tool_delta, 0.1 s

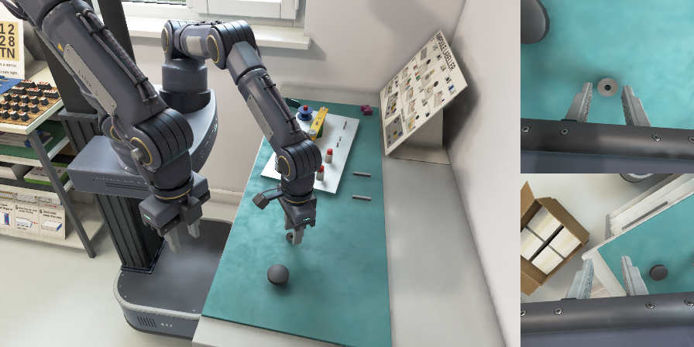R -140 525 424, 0 100 0, 62 0 79, 35. L 77 677 565, 0 100 1, -34 -1 94, 38. Base. Camera 714, 0 66 75, 100 0 0

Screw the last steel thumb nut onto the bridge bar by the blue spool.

R500500500500500500500 L499500513500500500500 B500500500
